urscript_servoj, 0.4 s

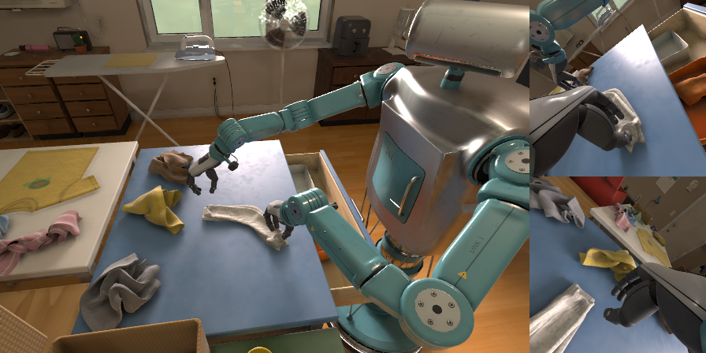R joints 72 16 -54 65 29 -74 44, 690 -146 179, -1 0 -100, 100 -10 -1, 26, tips 15 26 124, 21 67 125, 4 67 126. L joints 71 35 -75 107 64 -57 5, 479 43 164, 0 -1 -100, -45 89 -1, 26, tips 15 -26 124, 21 -67 125, 4 -68 125. Torso joints 251. Base. Camera 607 553 785, -12 -77 -63, -99 15 1
servoj([1.2548, 0.2732, -0.9433, 1.1348, 0.4999, -1.2874, 0.7663]) # right
rq_move(185) # right
set_thumb([0.015, 0.026, 0.124]) # right
set_index([0.021, 0.067, 0.125]) # right
set_middle([0.004, 0.067, 0.126]) # right
servoj([1.2453, 0.6173, -1.3043, 1.8707, 1.1226, -0.9982, 0.0887]) # left
rq_move(185) # left
set_thumb([0.015, -0.026, 0.124]) # left
set_index([0.021, -0.067, 0.125]) # left
set_middle([0.004, -0.068, 0.125]) # left
set_torso([0.251])
set_base([0.000, 0.000, 0.0000])

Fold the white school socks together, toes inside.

servoj([1.2209, 0.3948, -0.8984, 1.2406, 0.5471, -1.3052, 0.7162]) # right
servoj([1.2482, 0.6147, -1.3031, 1.8706, 1.1236, -1.0019, 0.0911]) # left
set_middle([0.004, -0.067, 0.125]) # left
